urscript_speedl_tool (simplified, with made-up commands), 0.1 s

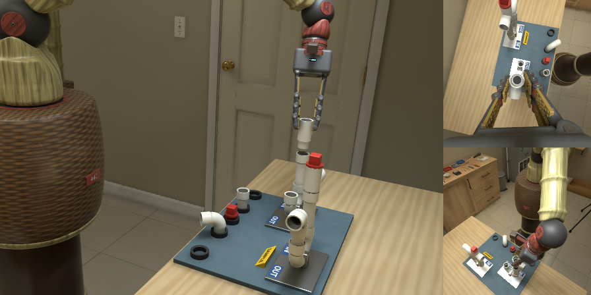R 225 317 1056, -7 93 -37, -98 0 20, 31. Camera 585, 1 35 94, 100 -4 0

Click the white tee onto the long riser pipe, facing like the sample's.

speedl(in_tool([-0.011, 0.000, 0.023, -0.02, 0.02, 0.02]), a=5)
rq_move(255)
